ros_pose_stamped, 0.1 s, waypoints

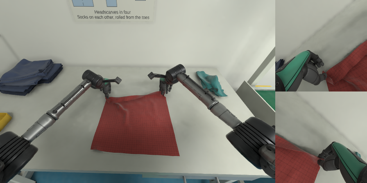R 656 -146 813, -9 0 -100, 100 2 -9, 0, tips 15 44 124, 22 53 126, 3 50 126, -13 47 122, -27 48 109. L 645 171 813, 1 0 -100, -100 -1 -1, 26, tips 15 -26 125, 20 -65 126, 4 -68 126, -12 -65 122, -28 -69 110. Base. Head 0 38. Camera 131 0 1324, 72 0 -69, 0 -100 0
right_pose: {position: {x: 0.6564, y: -0.1460, z: 0.8132}, orientation: {x: -0.700, y: -0.713, z: 0.030, w: 0.031}}
right_gripper: {position: 0.0000}
right_thumb: {thumb_x: 0.0149, thumb_y: 0.0435, thumb_z: 0.1235}
right_index: {index_x: 0.0222, index_y: 0.0526, index_z: 0.1264}
right_middle: {middle_x: 0.0031, middle_y: 0.0499, middle_z: 0.1262}
right_ring: {ring_x: -0.0126, ring_y: 0.0466, ring_z: 0.1219}
right_little: {little_x: -0.0271, little_y: 0.0484, little_z: 0.1091}
left_pose: {position: {x: 0.6452, y: 0.1714, z: 0.8134}, orientation: {x: -0.711, y: 0.704, z: -0.003, w: 0.002}}
left_gripper: {position: 0.0258}
left_thumb: {thumb_x: 0.0152, thumb_y: -0.0257, thumb_z: 0.1245}
left_index: {index_x: 0.0204, index_y: -0.0655, index_z: 0.1257}
left_middle: {middle_x: 0.0040, middle_y: -0.0675, middle_z: 0.1255}
left_ring: {ring_x: -0.0123, ring_y: -0.0645, ring_z: 0.1217}
left_little: {little_x: -0.0280, little_y: -0.0688, little_z: 0.1096}
base: {forward: 0.0000, left: 0.0000, turn_left: 0.000}
head: {pan: -0.001, tilt: 0.661}

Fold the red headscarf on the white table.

right_pose: {position: {x: 0.6559, y: -0.1459, z: 0.8136}, orientation: {x: -0.701, y: -0.712, z: 0.027, w: 0.028}}
right_thumb: {thumb_x: 0.0195, thumb_y: 0.0733, thumb_z: 0.1073}
right_index: {index_x: 0.0193, index_y: 0.0311, index_z: 0.1166}
right_middle: {middle_x: 0.0049, middle_y: 0.0383, middle_z: 0.1198}
right_little: {little_x: -0.0270, little_y: 0.0484, little_z: 0.1091}
left_pose: {position: {x: 0.6458, y: 0.1717, z: 0.8137}, orientation: {x: -0.708, y: 0.706, z: -0.007, w: 0.007}}
left_gripper: {position: 0.0278}
left_thumb: {thumb_x: 0.0157, thumb_y: -0.0246, thumb_z: 0.1242}
left_index: {index_x: 0.0207, index_y: -0.0676, index_z: 0.1256}
left_middle: {middle_x: 0.0040, middle_y: -0.0687, middle_z: 0.1255}
left_ring: {ring_x: -0.0126, ring_y: -0.0678, ring_z: 0.1220}
left_little: {little_x: -0.0279, little_y: -0.0691, little_z: 0.1095}
base: {forward: 0.0002, left: 0.0001, turn_left: 0.000}
